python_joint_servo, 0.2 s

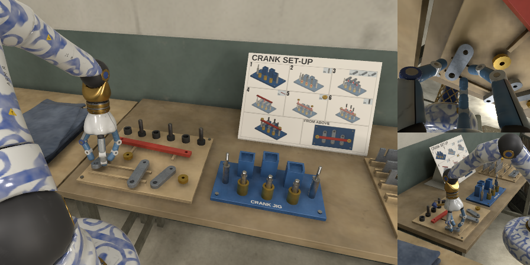R joints -52 41 -42 106 35 57 82, 447 156 31, -16 0 -99, 0 -100 0, 36, tips 0 -43 146, 15 9 147, -16 9 147. Torso joints 513. Base. Camera -106 -269 537, 81 20 -54, 24 -97 0
arm.servo_j([-0.901, 0.716, -0.728, 1.848, 0.604, 0.988, 1.434])
arm.gripper.move(0.036)
arm.move_thumb(0.000, -0.043, 0.146)
arm.move_index(0.015, 0.009, 0.147)
arm.move_middle(-0.016, 0.009, 0.147)
torso.move(0.513)
base.move(0.000, 0.000, 0.000)

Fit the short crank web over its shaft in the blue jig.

arm.servo_j([-0.895, 0.725, -0.721, 1.851, 0.614, 0.974, 1.428])
